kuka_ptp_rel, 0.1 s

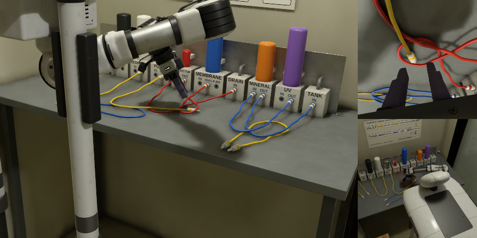R joints 59 109 -95 126 78 -92 127, 682 -70 65, 25 -43 -87, 86 50 0, 30. Torso joints 591. Base. Camera -470 -717 479, 81 46 -36, 51 -86 4

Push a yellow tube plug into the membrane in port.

PTP_REL {A1 1.18, A2 -1.06, A3 -0.15, A4 0.96, A5 -0.28, A6 1.02, A7 -0.39}
GRIP(17.9)
